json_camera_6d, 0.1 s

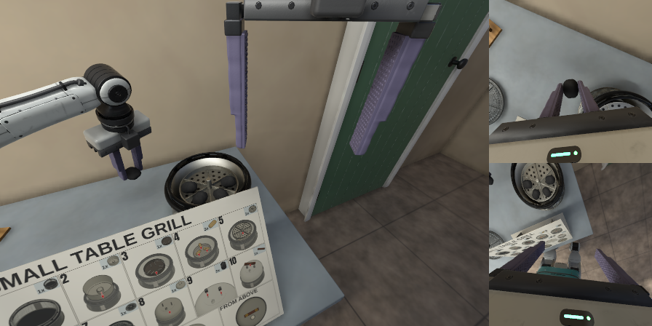R 66 -30 248, 0 77 63, 99 6 -8, 128. L -320 20 580, -23 65 72, 55 -52 65, 37. Base. Camera 553, 0 -77 -63
{"right": {"position": [0.066, -0.030, 0.248], "rotation": [0.101, -0.632, 0.769, 0.995, 0.063, -0.079], "gripper": 0.128}, "left": {"position": [-0.320, 0.020, 0.580], "rotation": [-0.801, -0.549, 0.237, 0.551, -0.522, 0.651], "gripper": 0.037}, "base": [0.000, 0.000, 0.000]}

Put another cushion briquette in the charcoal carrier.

{"right": {"position": [0.066, -0.030, 0.248], "rotation": [0.101, -0.631, 0.769, 0.995, 0.064, -0.078], "gripper": 0.128}, "left": {"position": [-0.261, 0.000, 0.594], "rotation": [-0.751, -0.594, 0.289, 0.625, -0.496, 0.603], "gripper": 0.030}, "base": [0.000, 0.000, 0.000]}
